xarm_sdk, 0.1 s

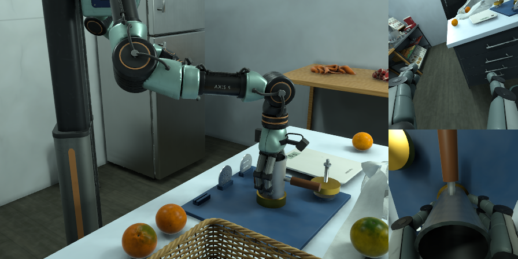R 405 -472 57, 0 -1 -100, -67 -74 0, 52, tips 0 -36 145, 12 34 146, -12 33 146. L 391 303 114, 68 -59 -44, -73 -58 -36, 126, tips 0 75 145, 12 -74 147, -12 -74 147. Base. Camera 91 -1343 510, 14 94 -33, 99 -15 -1
right.set_servo_cartesian([404.8, -472.4, 57.2, 179.9, -0.4, -42.4])
right.set_gripper_position(348)
right.move_thumb(0.0, -35.6, 144.5)
right.move_index(11.5, 33.7, 146.1)
right.move_middle(-11.5, 32.7, 146.0)
left.set_servo_cartesian([390.7, 302.7, 113.9, -140.6, -55.3, -85.7])
left.set_gripper_position(850)
left.move_thumb(0.0, 75.1, 145.4)
left.move_index(11.5, -74.1, 146.5)
left.move_middle(-11.5, -74.1, 146.5)
base.move(0.0, 0.0, 0.0)

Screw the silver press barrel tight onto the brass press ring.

right.set_servo_cartesian([404.6, -472.4, 49.1, 180.1, 0.2, -69.5])
right.set_gripper_position(248)
right.move_thumb(0.0, -1.7, 132.6)
right.move_index(11.5, 3.7, 137.2)
right.move_middle(-11.5, 3.9, 137.2)
left.set_servo_cartesian([391.5, 301.6, 114.0, -140.7, -55.2, -85.6])
